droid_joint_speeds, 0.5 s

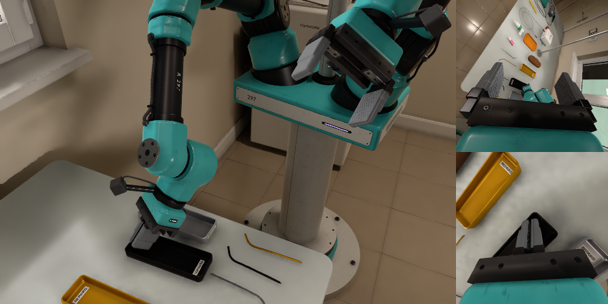R joints -16 66 74 97 -39 103, 766 -22 34, 60 -22 -77, -41 -91 -6, 3. L joints -5 12 107 86 -14 123, 628 263 394, 87 0 -49, 34 -71 61, 94. Camera 1068 414 642, -64 -47 -61, -59 81 -1

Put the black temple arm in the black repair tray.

[0.00, 0.02, -0.01, -0.02, 0.00, 0.02, 0.86, 0.00, 0.00, 0.00, 0.00, 0.00, 0.00, 0.00]
